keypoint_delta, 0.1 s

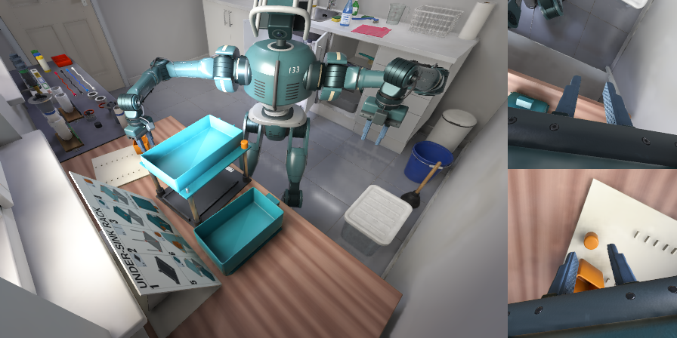R -458 658 788, 1 100 0, -36 0 -93, 42. L 371 464 594, 0 100 1, 82 0 -57, 33. Base. Camera 742, 0 71 70, 100 0 0

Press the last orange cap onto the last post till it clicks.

R500508502498501500500501500 L500500500 B500500500
